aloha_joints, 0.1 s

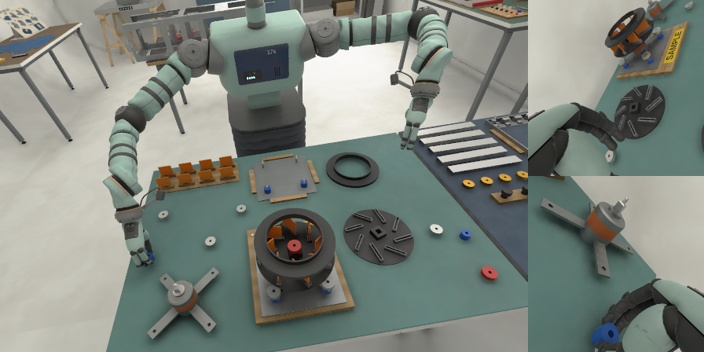R joints 54 59 -40 66 78 -58 31, 655 -407 22, 0 0 -100, 100 1 0, 16, tips 13 24 104, 20 53 105, 6 52 105. L joints 63 90 -51 105 111 -59 18, 532 332 172, 0 0 -100, -87 50 0, 40, tips 13 -13 104, 20 -66 105, 5 -65 105. Torso joints 206. Base. Camera 1098 -89 644, -74 3 -67, 13 99 -10
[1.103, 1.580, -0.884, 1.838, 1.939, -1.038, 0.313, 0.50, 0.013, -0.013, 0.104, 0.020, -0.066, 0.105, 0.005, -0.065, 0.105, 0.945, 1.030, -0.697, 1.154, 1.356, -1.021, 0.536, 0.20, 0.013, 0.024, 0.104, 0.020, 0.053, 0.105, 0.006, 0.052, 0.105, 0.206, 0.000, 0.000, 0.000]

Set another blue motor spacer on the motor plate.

[1.103, 1.581, -0.884, 1.839, 1.938, -1.037, 0.313, 0.50, 0.013, -0.013, 0.104, 0.020, -0.066, 0.105, 0.005, -0.065, 0.105, 0.908, 1.097, -0.679, 1.318, 1.423, -1.059, 0.507, 0.00, 0.015, 0.041, 0.099, 0.018, 0.046, 0.103, 0.005, 0.046, 0.103, 0.206, 0.000, 0.000, 0.000]
